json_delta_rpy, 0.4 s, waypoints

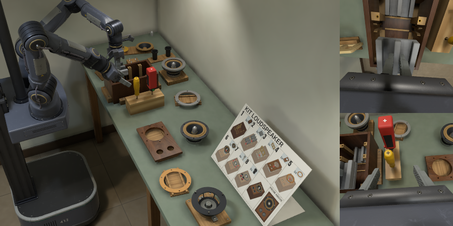R 441 -229 1018, 68 0 -73, 0 -100 0, 79. L 467 -40 974, -1 0 -100, -1 -100 0, 13. Base. Camera -44 -1750 2109, 33 70 -63, 90 -43 0

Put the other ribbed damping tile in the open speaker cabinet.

{"right": {"position": {"x": 0.3, "y": 1.2, "z": 0.0}}, "left": {"position": {"x": 1.8, "y": 0.9, "z": -62.8}, "grip": 0.09}, "base": {"forward": 0.0, "left": 0.1, "turn_left": 0.0}}
